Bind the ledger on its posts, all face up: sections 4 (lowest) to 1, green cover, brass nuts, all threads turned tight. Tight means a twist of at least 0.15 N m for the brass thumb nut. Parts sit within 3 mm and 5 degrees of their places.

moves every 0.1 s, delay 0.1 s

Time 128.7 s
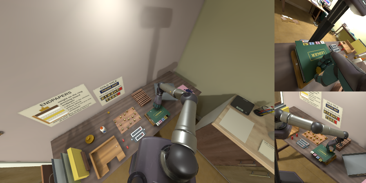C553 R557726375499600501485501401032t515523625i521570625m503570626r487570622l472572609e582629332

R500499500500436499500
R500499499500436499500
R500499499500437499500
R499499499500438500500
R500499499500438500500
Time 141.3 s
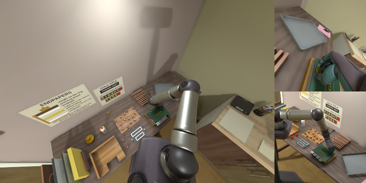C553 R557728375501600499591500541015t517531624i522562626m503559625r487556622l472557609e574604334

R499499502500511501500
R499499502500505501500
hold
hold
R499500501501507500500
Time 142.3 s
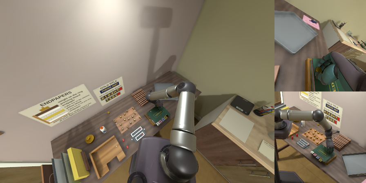C553 R557728375501600499600499505015t516531624i521563626m503560625r487556622l472557609e572608336

R500499501501521500500
R500499501500520500500
R500499501500519501500
R501499501500517501500
R501499501501511501500
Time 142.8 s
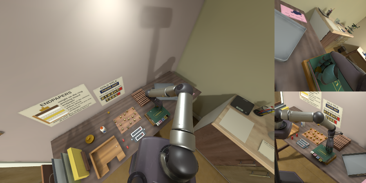C553 R556728375501600499596499472015t516531624i521563626m503560625r487556622l472557609e571613336

Rt502524491m501494497
hold
hold
R500499501500508500500
R501499501500517500500
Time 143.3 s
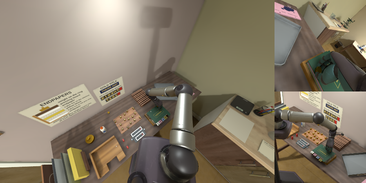C553 R556728375500600500593500463015t516531624i521563626m503560625r487556622l472557609e571614336

R501499501500530500500
R501499500501539500500
R501499500501539500500
R501499500501534501500
R501499500500528501500
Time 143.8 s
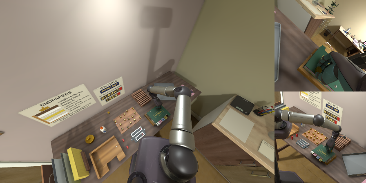C553 R557728375501600500568499427015t514531624i521563626m503560625r487556622l472557609e572621336

R501499500500525501500
R501499500500522500500
R501499499501520500500
R501499499501519500500
R501499499501517500500t505523492
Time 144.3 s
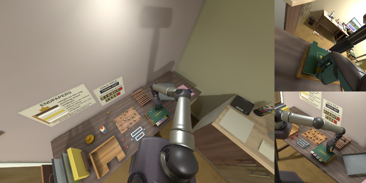C553 R557728375500600499535499406015t514532624i521563626m504560625r487556622l472557609e574626336

R501499499500511500500
hold
hold
hold
R501499499500509500500
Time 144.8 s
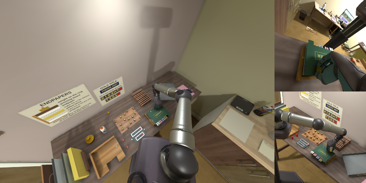C553 R557728375500600500520499402015t515531624i521563626m504560625r487556622l472557609e575627335

R501499499500521500500
R501499499501538500500
R502499498501550500500
R501499498501558501500
R501499498500561501500
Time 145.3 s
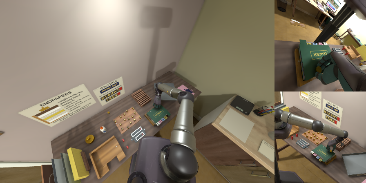C553 R557728375501600500480500402015t515531624i521563626m504560625r487556622l472557609e581629332

R501499498500563501500
R500499498500561501500e553502461
R500498498500549501500
R500498498500534501500
R499498499500518500500
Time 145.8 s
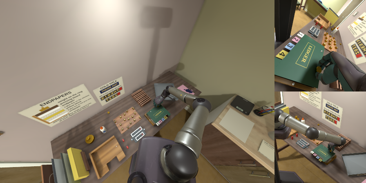C553 R557728375500600500410500456015t514531624i521563626m504560625r487556622l472557609e602630319

hold
hold
R500499499500499500500
hold
Rt506524491
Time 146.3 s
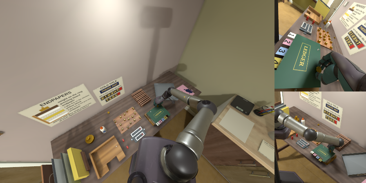C553 R556728375500600499405500470015t514531624i521563626m504560625r487556622l472557609e605629316

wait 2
Rt503514496i499490497m501496499
R500498499500499500500t500501500i500499500m500499500
R500496499500492500500t500498500i500502500m500502500r500502500l500502500
R500495498500482500500t500496500i500504500m500504500r500505500l500505500
R500496499500465500500t500493499i500508499m500509499r500509499l500513500
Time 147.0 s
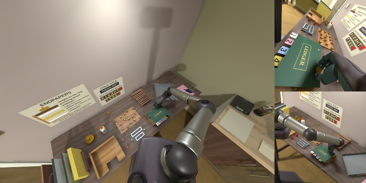C553 R557727375500600499407500464020t514529624i522565626m504562626r487556622l472558609e604629317

R500498499500450500500m500509500r500513500l500511500
R499500500500440500500t501496500i500503500m500506500l500509500
R500500500500437500500t501499500m500501500l500505500
R500499500500436500500
R500499500499436500500t500501500
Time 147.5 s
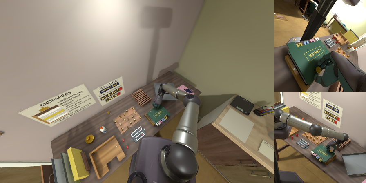C553 R557727375500600500462500407033t515523624i522571626m504570625r487570622l472572609e588631328

R500499500499436499500
R500499500500436499500
R500499499500437500500
R500499499500439500500t500504500i499494500m500495500r500495500l501495500
R500501499500451500500
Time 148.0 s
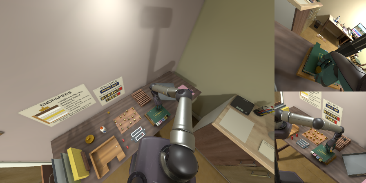C553 R557727375500600500557500418031t515524624i522570626m504570625r487570622l472573609e575625335

R500502499500465500500i500494500m500495500r500495500l500495500
R500502499500481500500t500503500i500499499m500495500r500495500l500495500
Rt500503500m500495500r500495500l500495500
Rm501500500r500495500l500494500
Rt500503500i500501500m500502500r500495500l500494500
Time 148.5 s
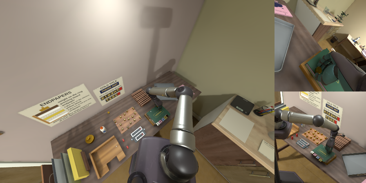C553 R556727376500600499586500449020t515529624i521565625m504563626r487562622l472564609e574619336

Rt500504500r500495500l500494500
R501500499500502500500i500501500r500495500l500494500
R501500499500508500500t500503499i500499500m500498499r500502500l500503500
R501500499500517500500t501511497i500494499m500496499
R502499498500529500500t502520493i500490498m501493498
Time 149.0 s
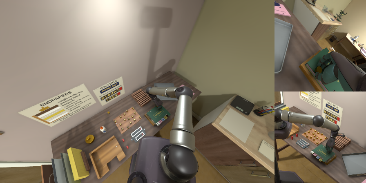C553 R556728376500600499583500444019t515531624i521566625m504564625r487557622l472559610e574620336

R502499498500540500500t503523491i499488496m501493497
R502499498500547500500t504524491i499488496m501491497r500499500l500499500
R501499498500550500500t504519493i499489497m500491497
R500499498500550500500t505515495i499492498m500491497
R500499498500548500500
